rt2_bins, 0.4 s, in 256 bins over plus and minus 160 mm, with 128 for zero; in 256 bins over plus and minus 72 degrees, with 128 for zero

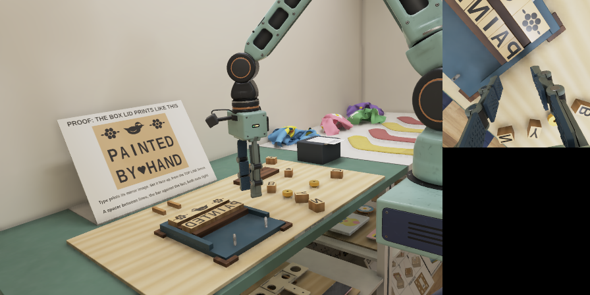R 436 91 84, 0 1 -100, 92 -40 0, 48. Base. Camera -134 728 379, 70 -68 -22, -71 -70 -8

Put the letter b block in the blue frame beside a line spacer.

0 154 48 124 128 128 89 166 128 128 128
